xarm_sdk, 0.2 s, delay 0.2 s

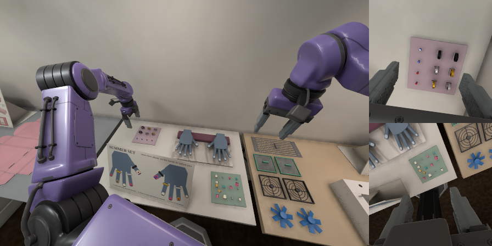R 447 -110 420, 0 0 -100, 0 -100 0, 60. L 496 541 153, -6 0 -100, 98 21 -6, 94. Base. Camera 124 33 705, 63 27 -73, 40 -92 0
right.set_servo_cartesian([446.6, -110.0, 419.7, -180.0, 0.2, -0.1])
right.set_gripper_position(543)
left.set_servo_cartesian([495.6, 541.2, 152.7, -176.6, -1.0, 102.0])
left.set_gripper_position(850)
base.move(0.0, 0.0, 0.0)

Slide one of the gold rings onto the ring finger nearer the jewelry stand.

right.set_servo_cartesian([446.3, -110.7, 419.8, -180.0, 0.3, -0.1])
left.set_servo_cartesian([507.2, 558.6, 145.5, -179.8, -0.1, 103.1])
